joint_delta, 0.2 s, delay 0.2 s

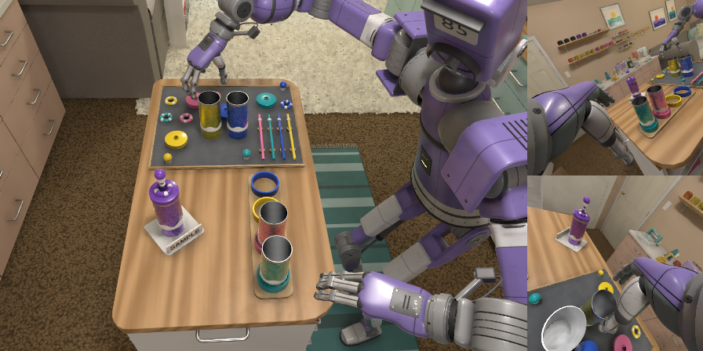R joints 114 73 -81 97 91 -62 1, 537 -334 181, 0 0 -100, 92 40 0, 85, tips 15 -3 124, 24 96 126, 6 97 125, -10 40 66. L joints 20 52 43 124 98 -85 -9, 382 321 222, 21 -36 -91, -80 47 -37, 96, tips 15 12 123, 21 -106 124, 4 -106 125, -13 -107 122. Torso joints 457. Base. Camera 622 542 849, -18 -62 -76, -97 23 5

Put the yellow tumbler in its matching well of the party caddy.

R456505488509479552504487t500508500i500495500m500492500r500500499 B500500500
